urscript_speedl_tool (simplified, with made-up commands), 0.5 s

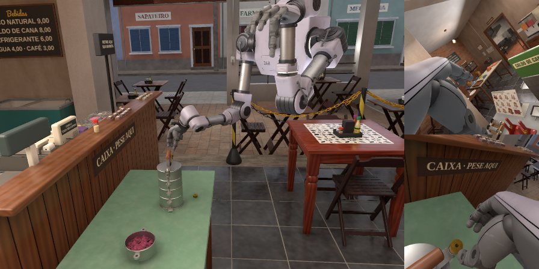R -173 535 1435, -21 97 -12, -48 0 88, 39, tips 15 20 124, 23 74 125, 5 74 125, -11 40 65, -27 38 58. L 165 13 836, -40 82 -40, 62 57 54, 96, tips 15 12 123, 26 -105 124, 5 -106 125, -16 -106 122, -40 -102 103. Base. Camera 1601, -1 31 95, 100 3 0

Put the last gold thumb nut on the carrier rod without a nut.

right: speedl(in_tool([-0.091, 0.030, -0.043, 0.10, -0.28, -0.63]), a=5)
right: rq_move(151)
right: set_thumb([0.000, 0.001, 0.002])
right: set_index([0.000, 0.000, 0.000])
right: set_middle([0.000, -0.001, 0.002])
right: set_ring([0.000, 0.000, 0.002])
right: set_little([0.001, 0.000, 0.002])
left: speedl(in_tool([0.000, 0.000, 0.000, 0.00, 0.00, 0.00]), a=5)
left: rq_move(0)
left: set_thumb([0.000, 0.000, 0.000])
left: set_index([0.000, 0.000, 0.000])
left: set_middle([0.000, 0.000, 0.000])
left: set_ring([0.000, 0.000, 0.000])
left: set_little([0.000, 0.000, 0.000])
set_base([0.000, 0.000, 0.000])
